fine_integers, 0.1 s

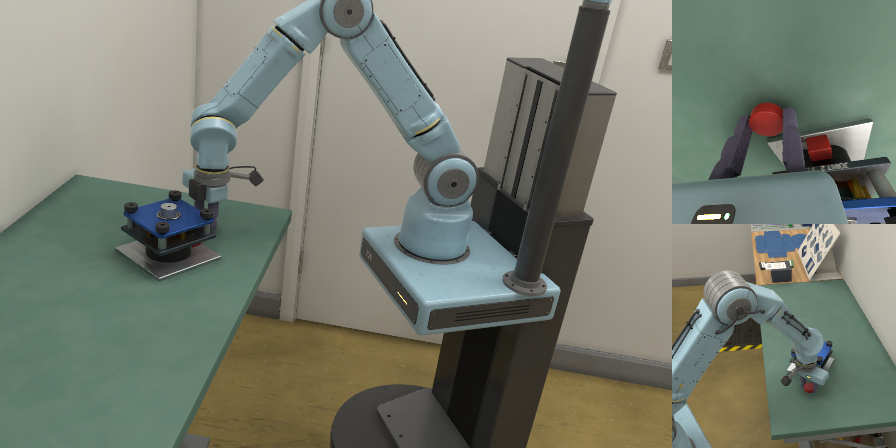R 539 -53 25, -1 0 -100, -36 93 0, 36. Base. Camera 825 1254 692, -35 -83 -44, -93 34 11
53911,-5313,2536,5729,-30820,46,3557,0,0,0

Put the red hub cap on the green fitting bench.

53928,-5298,1527,5731,-30834,69,2593,-1,4,1
